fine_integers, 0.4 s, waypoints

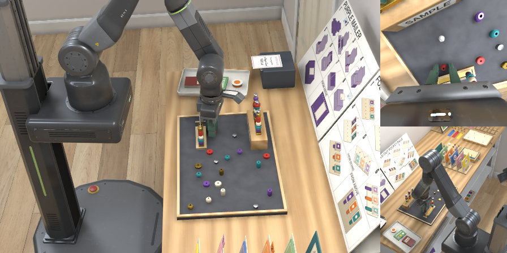R 460 -80 26, 0 0 -100, -17 -99 0, 24. Camera 597 -1517 1244, -11 76 -64, 99 9 -6
46024,-8018,2601,-31295,2687,37,2449

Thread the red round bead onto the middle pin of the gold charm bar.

46032,-8017,2919,-31288,2756,49,49
